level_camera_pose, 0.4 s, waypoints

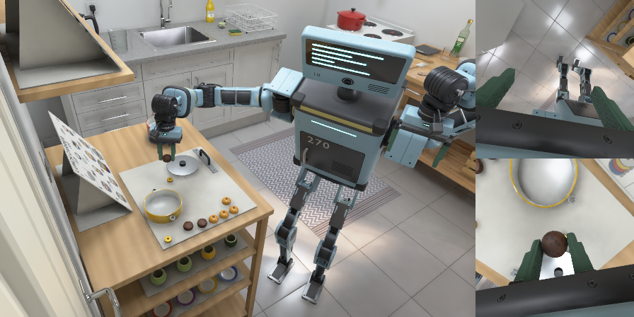R -222 797 1009, -1 99 -15, -100 0 5, 36. L 513 535 740, 0 100 0, -85 0 53, 110. Base. Camera 970, 4 62 79, 100 -6 0
R445699502499599485400500505036 L628634435500600500415500553110 B500500500

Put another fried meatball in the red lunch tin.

R433690540500599486400500504034
